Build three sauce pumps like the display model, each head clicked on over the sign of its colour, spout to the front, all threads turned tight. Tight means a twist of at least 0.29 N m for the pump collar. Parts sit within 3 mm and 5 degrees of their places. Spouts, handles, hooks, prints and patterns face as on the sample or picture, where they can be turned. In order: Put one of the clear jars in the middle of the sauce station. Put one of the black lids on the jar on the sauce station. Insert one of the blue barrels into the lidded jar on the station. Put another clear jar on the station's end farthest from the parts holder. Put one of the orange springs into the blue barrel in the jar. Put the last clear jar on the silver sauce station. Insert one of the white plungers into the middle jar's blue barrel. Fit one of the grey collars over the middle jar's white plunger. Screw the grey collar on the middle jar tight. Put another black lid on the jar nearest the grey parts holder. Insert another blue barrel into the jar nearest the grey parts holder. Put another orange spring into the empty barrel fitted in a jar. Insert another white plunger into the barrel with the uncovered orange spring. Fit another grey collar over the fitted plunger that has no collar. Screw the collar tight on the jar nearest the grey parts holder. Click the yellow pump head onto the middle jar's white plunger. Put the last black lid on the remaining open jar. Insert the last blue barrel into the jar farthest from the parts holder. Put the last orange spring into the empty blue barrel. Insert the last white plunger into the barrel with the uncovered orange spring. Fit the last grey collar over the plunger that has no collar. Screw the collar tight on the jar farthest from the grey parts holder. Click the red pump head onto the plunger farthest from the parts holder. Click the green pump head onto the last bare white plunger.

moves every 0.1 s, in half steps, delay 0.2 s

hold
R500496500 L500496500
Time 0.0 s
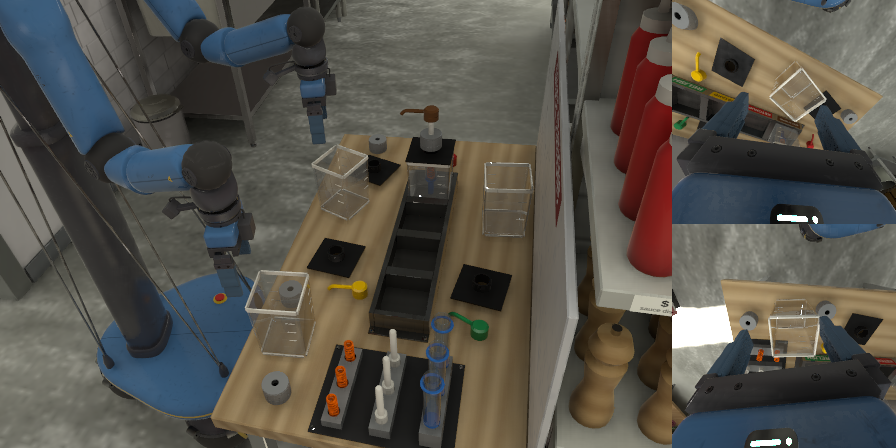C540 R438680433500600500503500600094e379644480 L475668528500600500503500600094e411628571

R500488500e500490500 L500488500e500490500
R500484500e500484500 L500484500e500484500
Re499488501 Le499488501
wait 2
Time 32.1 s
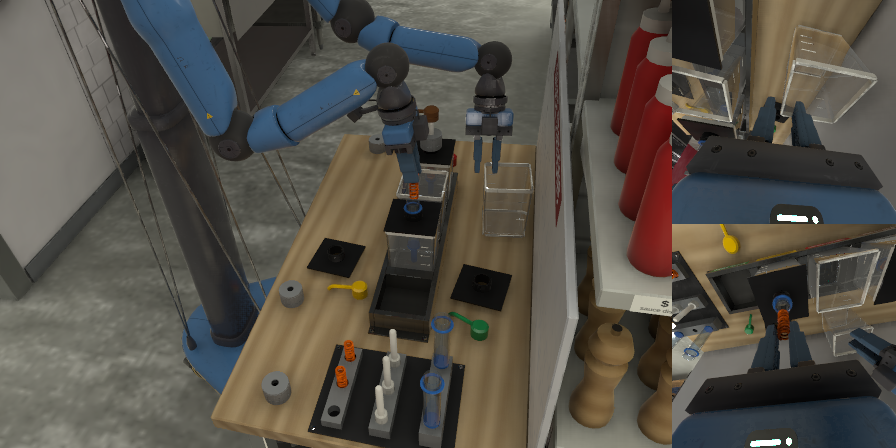C540 R521669478517599495528500596018e438641487 L564691507493594466598500481026e498622564

hold
R496508501 L500506503
R494516503499498499500 L500518503
R496524501 L500532503
R497530500 L501544501
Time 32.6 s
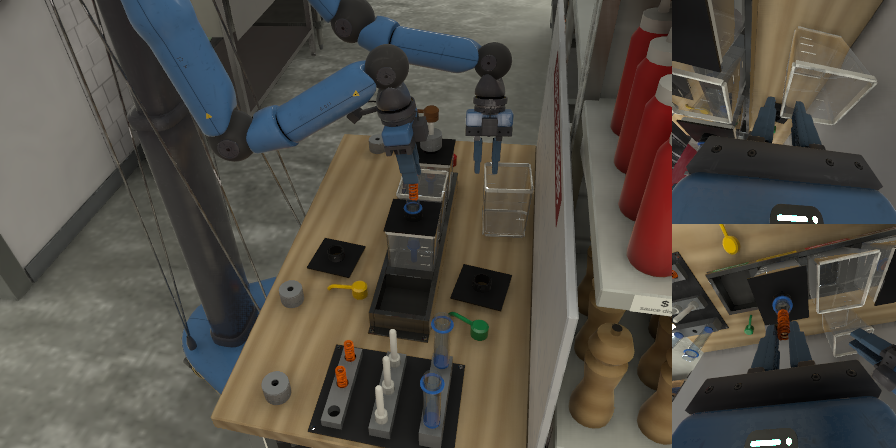C540 R520671478517598495527500596018e436642487 L564693508493594466598500481026e498622564

R500540500 L500546500
R500546500 L500542500501498499500
R500538500 L500530500
R500524500 L500516500
R499510501500500500500 L500504500
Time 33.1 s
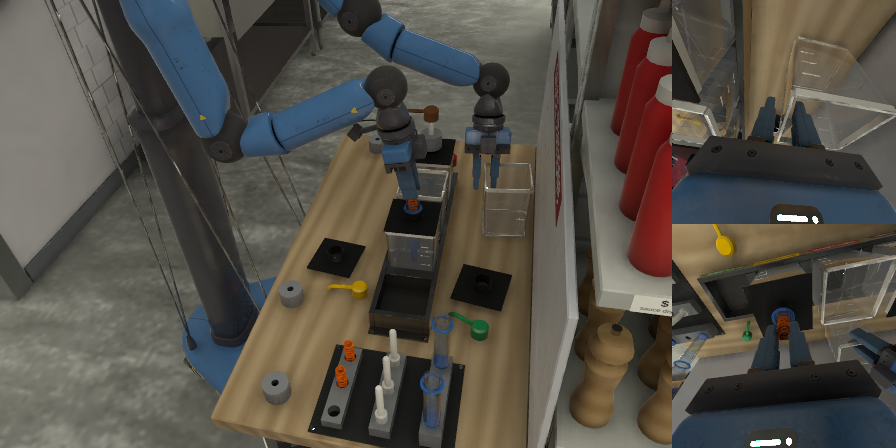C540 R520680478517598495527500596018e433642487 L564704508494594467598500481026e502618563

hold
hold
L500500500500500500474
hold
hold
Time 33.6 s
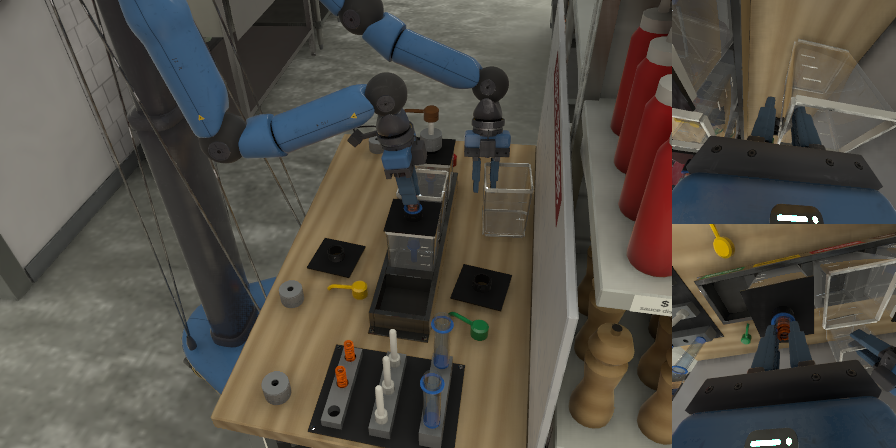C540 R520682478517598495527500596018e432643487 L564705508494594467598500481026e503617562

L499502499
hold
hold
L499500501
hold
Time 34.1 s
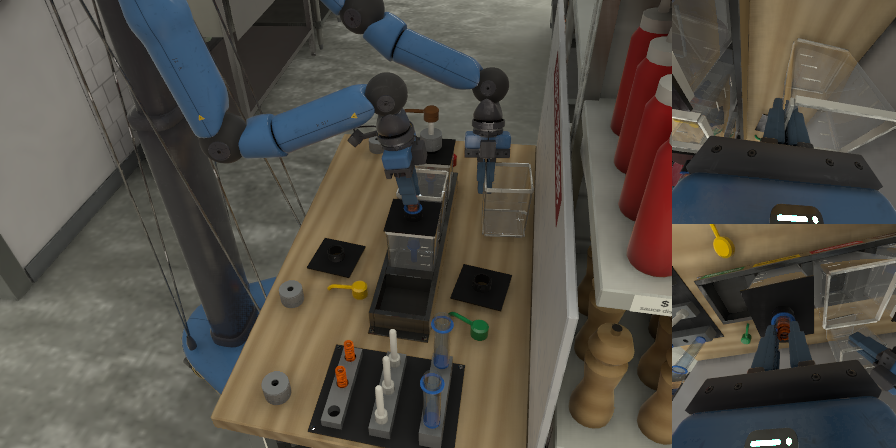C540 R520682478517598495527500596018e433642487 L564706508494594467598500481007e503616561

hold
hold
R500500500500500500512
R500498500
hold
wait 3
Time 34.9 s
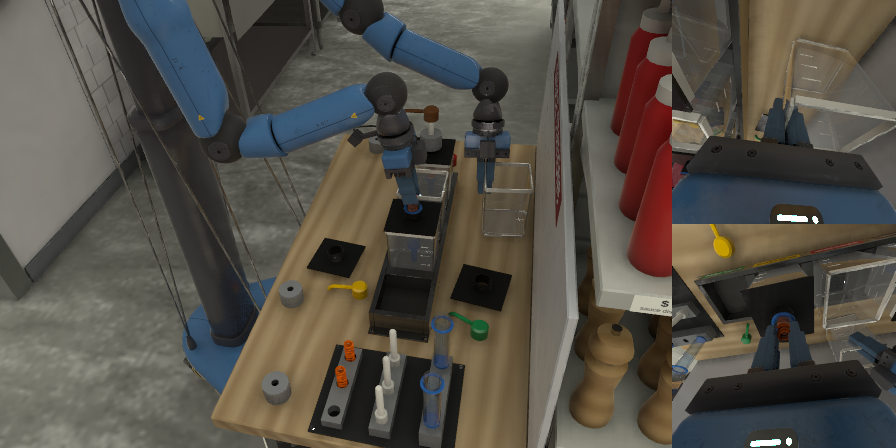C540 R520682478517598495527500596023e433642487 L564706508494594467598499481007e503617562

hold
hold
L499494501
L499484501
R500494500 L496476498
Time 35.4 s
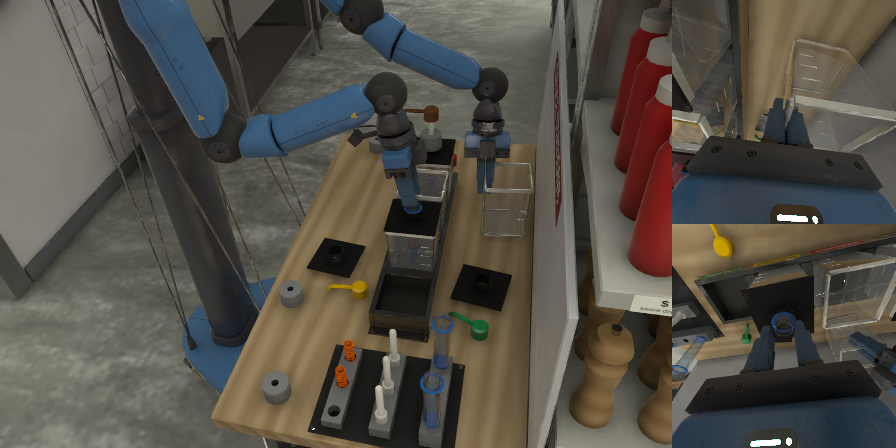C540 R520682478517598495527500596030e433642487 L564705508494594467598499481007e503617562

R499482499 L487472498499502499500
R495474488 L471464488499504499500
R490470468500502497500 L456450469499504499500
R482476441497506494496 L448442445499506499500
R475488412496508493500 L448436421499506499500
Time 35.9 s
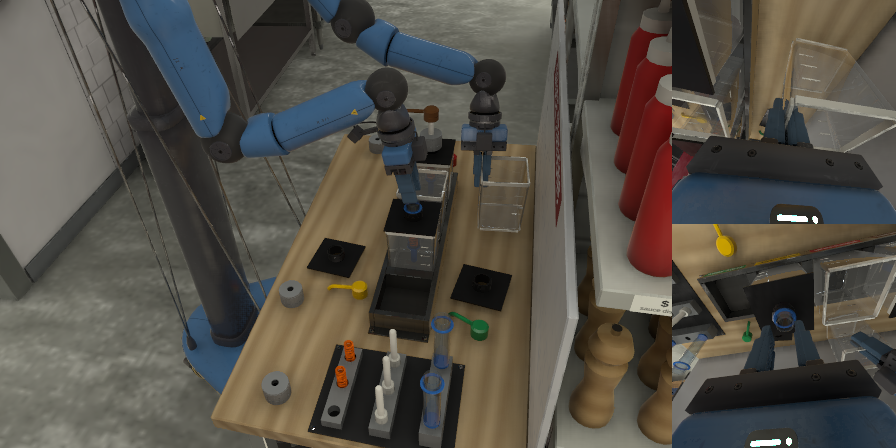C540 R520679477517598495527500596030e433642487 L560699507493594467598500480007e496623564

R472502394498508491500 L454434404500506500500
R470514385498510491500 L462438397500506500500
R470522385496510493500 L466442393499504499500
R470526388495510494500 L468444392499504499500
R470526388496510496500 L466448393499504499500
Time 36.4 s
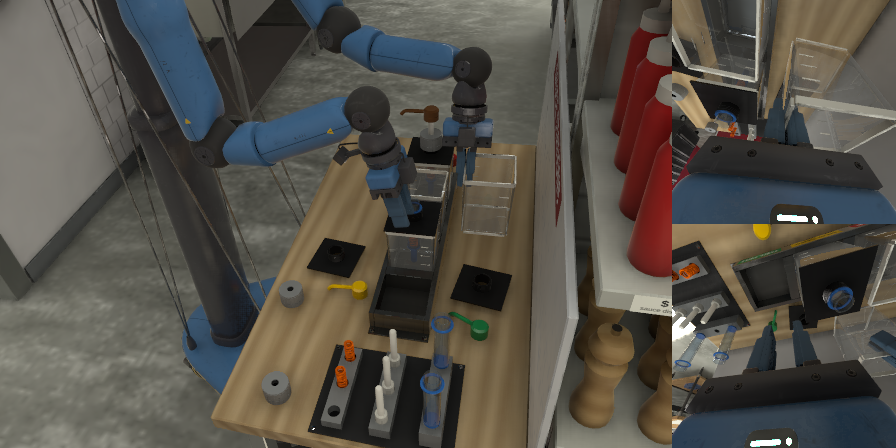C540 R514677453523597492534499594026e428643484 L547683485492594467597499475007e490623555

R470524385497510494500 L462450392
R470522385496510496500 L452460395499502499500
R471522384496510496500 L445470399499504499500
R471520384497510497500 L435488418
R471520384497510497500 L424508445
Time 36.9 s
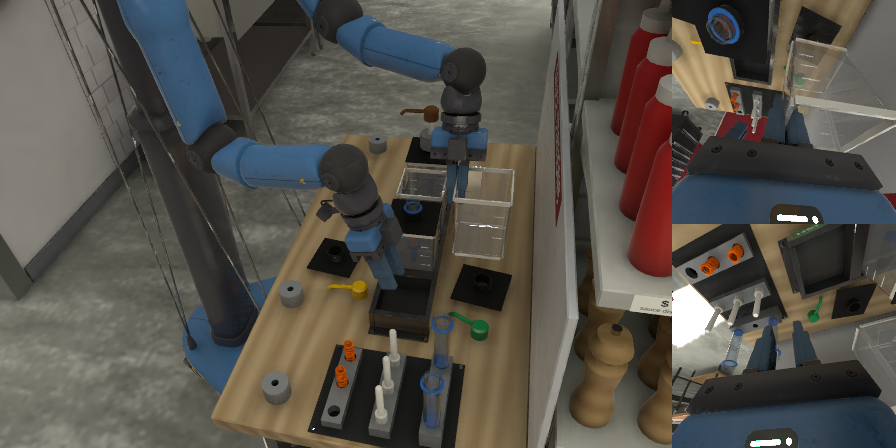C540 R505685418528595487543499590026e429642476 L535669453492594467596498472007e490606533

R474520392497508497500 L414534475
R476520407496506498500 L406554503
R480520424497506500500 L411564523
R486522445499506499500 L424564533500498500500
R492522467 L442556531
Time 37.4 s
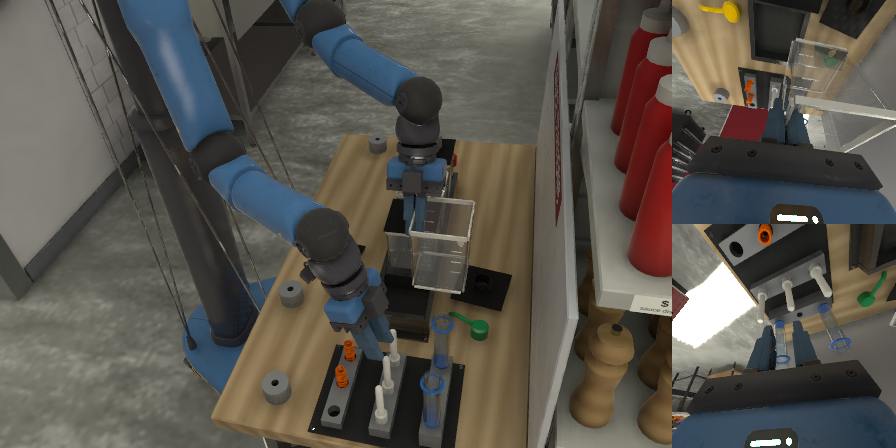C540 R498690391529594484549499587026e434639465 L515675442492594467596498471007e480611531

R496522487 L458546525
R500514497 L476534516
R501506501 L491526508
L499514501499500499500
L500504500
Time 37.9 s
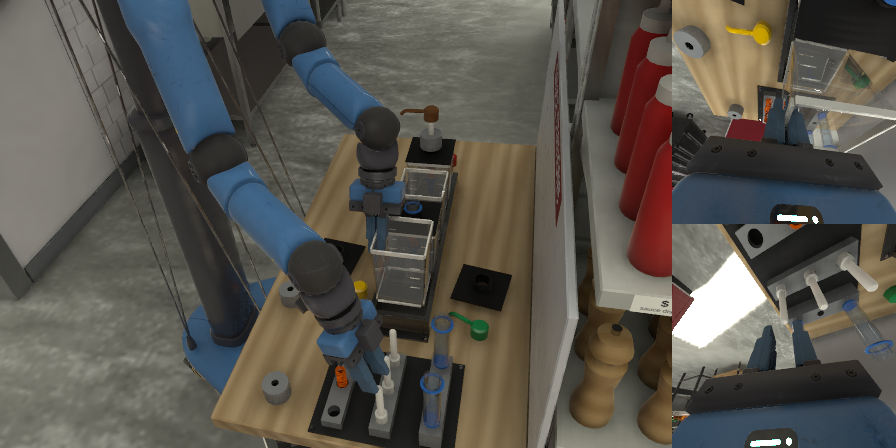C540 R496696383530594483552499586026e435637460 L500690449492594467596498472007e470624540

hold
hold
hold
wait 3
R500510503499500501500 L503506503
R500522503 L505514503
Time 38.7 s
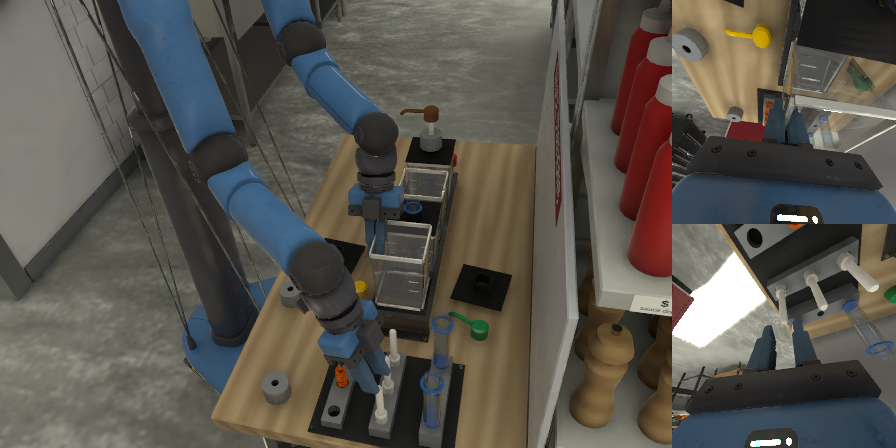C540 R496696383529594483552500586026e435637460 L500692450493594467596498472007e470624541

R500536503 L504522502
R499544501 L501526499
R500536500 L500536500
R500520500500500500474 L499544501
R500508500 L499536501
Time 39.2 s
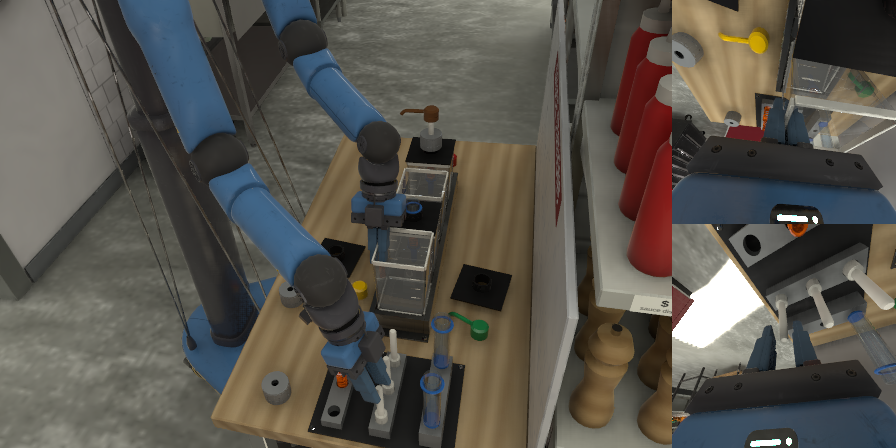C540 R496705383529594482552500586026e435637460 L501698450493594466596498472007e471623539

R500502500 L500520500
hold
hold
hold
hold
L500500500501498501512
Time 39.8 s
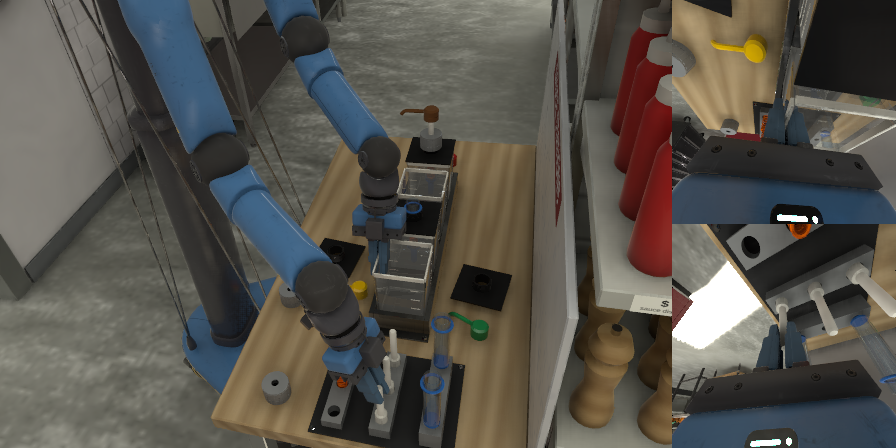C540 R496707383529594482552500586011e436637459 L501705450493594467596497472007e473620536

hold
L499500501500500500500
hold
R499492501
R499480501
